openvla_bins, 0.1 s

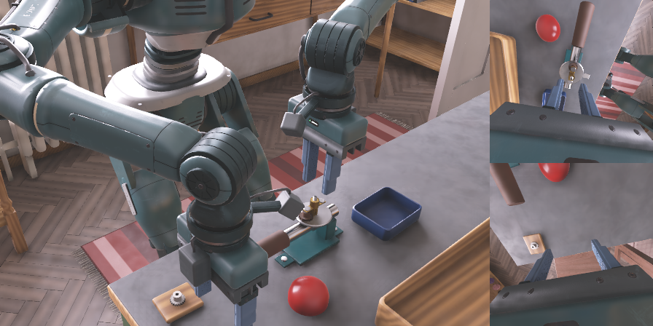R -27 175 614, -1 82 57, 61 45 -65, 74. L 111 24 761, -1 82 57, -62 -45 64, 30. Base. Camera 586, 0 -82 -57

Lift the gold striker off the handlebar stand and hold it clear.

128 128 128 128 128 128 172 128 128 128 128 128 128 70 128 128 128
